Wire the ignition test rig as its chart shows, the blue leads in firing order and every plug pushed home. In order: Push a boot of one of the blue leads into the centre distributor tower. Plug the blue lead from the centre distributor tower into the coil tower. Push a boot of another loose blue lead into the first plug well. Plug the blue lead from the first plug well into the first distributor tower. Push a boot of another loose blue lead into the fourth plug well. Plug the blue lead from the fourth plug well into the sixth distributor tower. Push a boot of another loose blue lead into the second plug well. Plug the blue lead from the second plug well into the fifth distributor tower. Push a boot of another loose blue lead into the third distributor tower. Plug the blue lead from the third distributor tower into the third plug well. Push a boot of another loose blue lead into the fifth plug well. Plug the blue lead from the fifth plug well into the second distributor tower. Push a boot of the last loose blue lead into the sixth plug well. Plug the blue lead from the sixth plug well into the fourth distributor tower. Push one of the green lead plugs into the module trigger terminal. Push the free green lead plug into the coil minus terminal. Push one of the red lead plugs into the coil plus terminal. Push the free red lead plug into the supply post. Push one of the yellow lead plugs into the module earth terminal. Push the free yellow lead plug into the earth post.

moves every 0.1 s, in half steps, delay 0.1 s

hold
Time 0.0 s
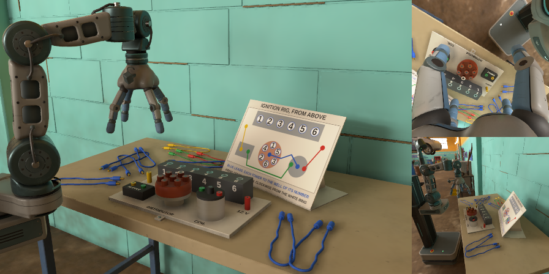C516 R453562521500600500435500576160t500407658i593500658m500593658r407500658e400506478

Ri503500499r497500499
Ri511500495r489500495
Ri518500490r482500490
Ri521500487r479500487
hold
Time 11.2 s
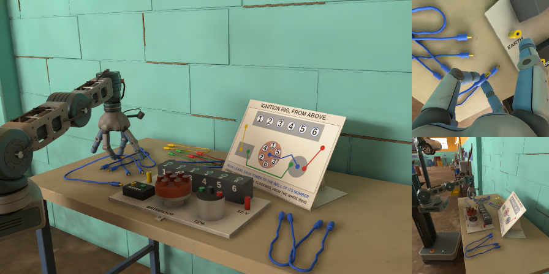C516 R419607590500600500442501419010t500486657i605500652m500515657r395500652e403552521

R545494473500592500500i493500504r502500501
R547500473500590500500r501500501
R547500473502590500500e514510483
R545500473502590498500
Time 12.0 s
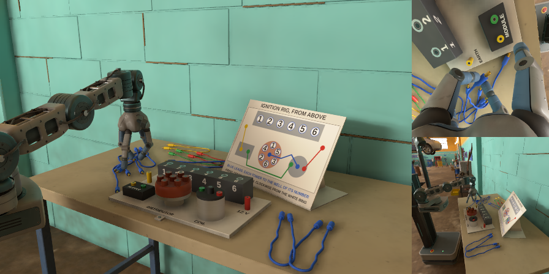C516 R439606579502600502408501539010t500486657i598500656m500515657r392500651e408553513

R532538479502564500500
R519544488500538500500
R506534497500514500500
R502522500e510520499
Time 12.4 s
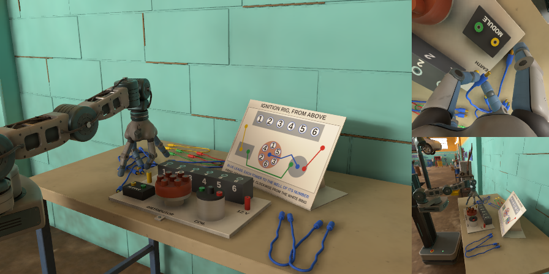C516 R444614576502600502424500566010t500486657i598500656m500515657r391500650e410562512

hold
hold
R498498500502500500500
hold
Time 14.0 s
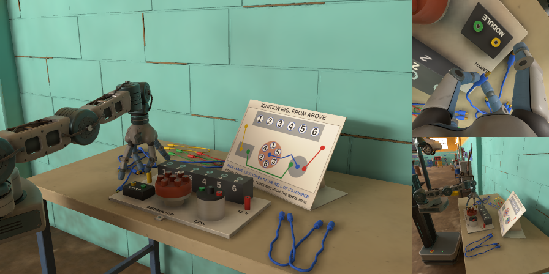C516 R443615576502600503425500566010t500486657i598500656m500515657r391500650e411562511

hold
hold
hold
hold
hold
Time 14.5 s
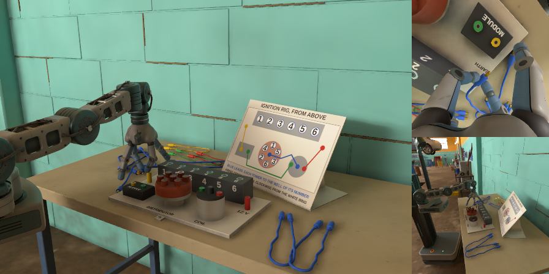C516 R443615576502600503425500566010t500486657i598500656m500515657r391500650e411562511

hold
hold
hold
Rt500512494i501500499m500479488r499500499
Rt500518490m500472481e514500503
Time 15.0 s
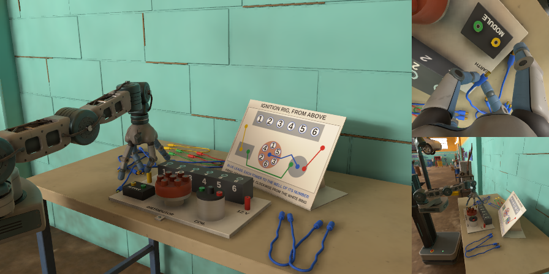C516 R443615576502600503425500566010t500486657i598500656m500515657r391500650e411562511

Ri500500499m500471481e524500504
Re526498503
R500502500t500518489i499500500e535496508
Re533492510
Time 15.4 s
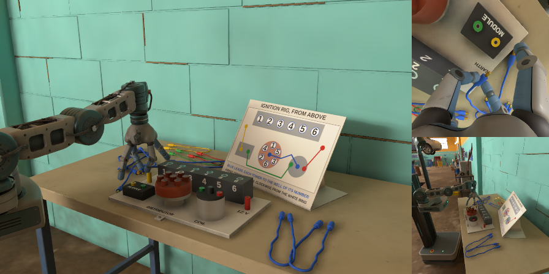C516 R443615576503600503424500566009t500486657i598500655m500514657r390500650e416562512

Re529490511
Re531492515
R500504500
R500514500
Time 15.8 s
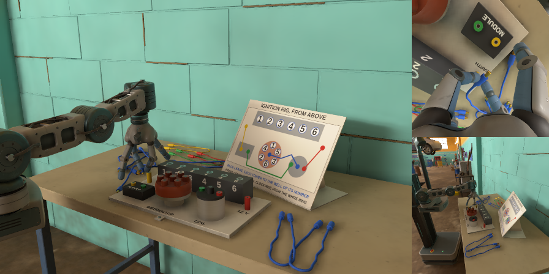C516 R444616576503600503425500566009t500486656i598500655m500514657r390500650e421562515

R496516498498500500500
R496516496
R496518496
R496520496
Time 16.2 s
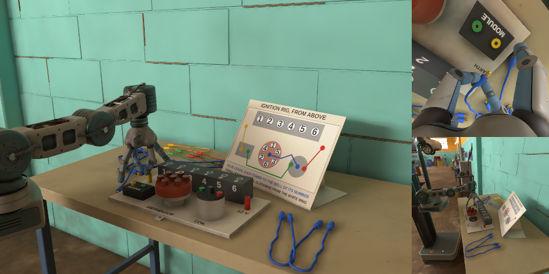C516 R443618575503600502425501566009t500487656i598500655m500515657r390500650e420565514

R500522498
R502520502t500516491r501500500e511516507
R504516504e515512512
hold
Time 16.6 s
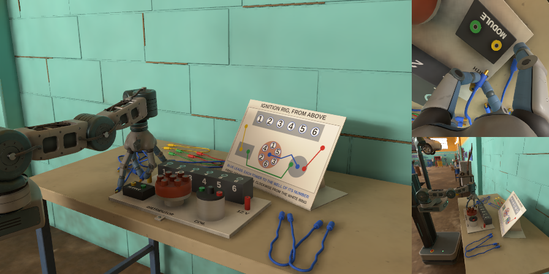C516 R443622575503600502424501565009t500487656i598500655m500515657r391500650e422568515

Rm500471480r505500503
Rr507500504
hold
Rt500518489m500472481r505500503
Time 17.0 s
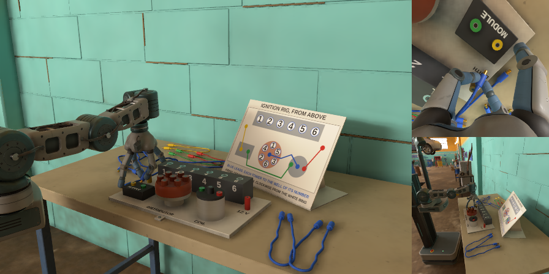C516 R443622575503600502424501566009t500487656i598500655m500515657r396500653e422568515

Rr504500502
hold
hold
Rt500517490r502500501
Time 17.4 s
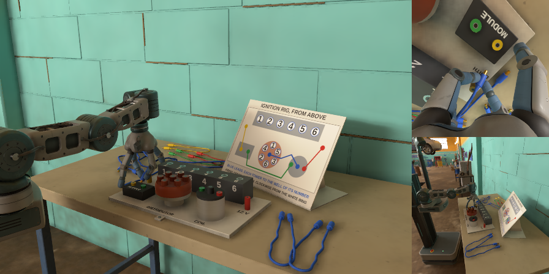C516 R443622575503600502424501566009t500487656i598500655m500515657r400500655e422568515

hold
hold
hold
R496492496
R491480491
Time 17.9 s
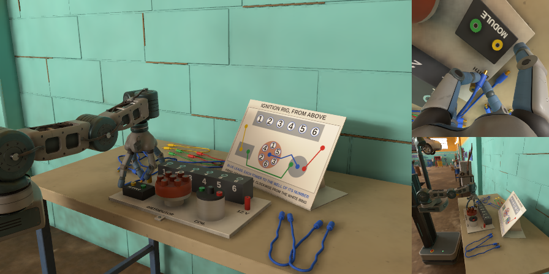C516 R443622575503600502424501566009t500487656i598500655m500515657r401500655e422568515

R489458491500496502500
R487436493498494502500
R487418493498492502500
R485410490498490502500e487402489
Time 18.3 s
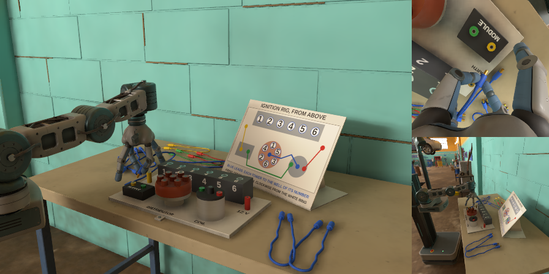C516 R440612573502600502423501563009t500487656i598500655m500515657r401500656e420555514

R485414490498490504500
R487426493498490502500
R492446495498492502500
R494464495
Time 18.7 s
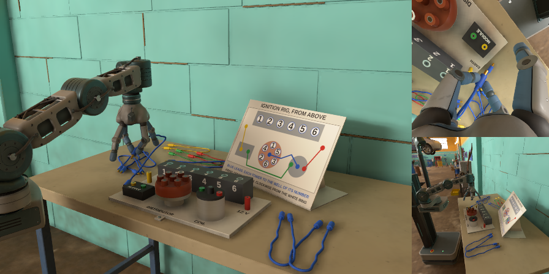C516 R437595571501600501418500558009t500487656i598500655m500515657r402500656e418538512

R498482498
R500494500498500500500
hold
hold
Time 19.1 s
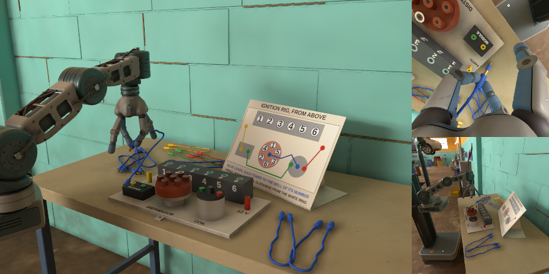C516 R437591571500600499418501557009t500487656i598500655m500515657r402500656e418535512

hold
hold
R500500500502498500500
R502498498502496498500
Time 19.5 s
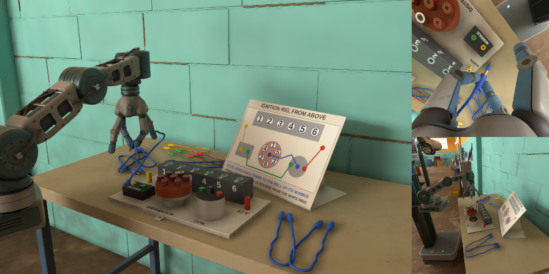C516 R437591571500600499418501557009t500487656i598500655m500515657r402500656e418535512

R507496495502494498500
R509494493504492498500e492502483
R513492489506488497500e485504474
R513492487507486495500e483506474
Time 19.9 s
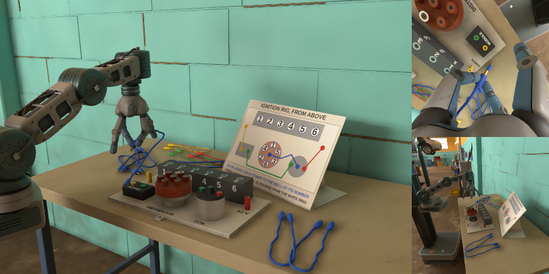C516 R439591570501600502415500552009t500487656i598500655m500515657r402500656e417536509

R515492488509486495500e481510472
R517492488508486497500e477508469
R520490486508486497500e473504469
R519494488506486497500e474504475
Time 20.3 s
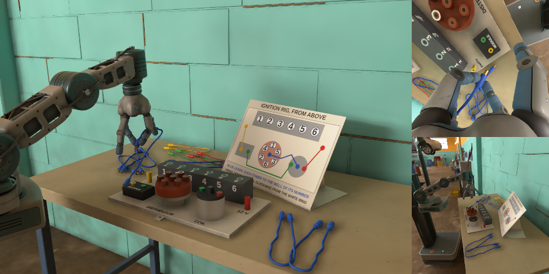C516 R442589567504600507410500543009t500487656i598500655m500515657r402500656e412537503

R519492488508486497500e467500472
R517494488508488497500e465492474
R518494486508488497500e465478474
R519494488506488497500e468458477
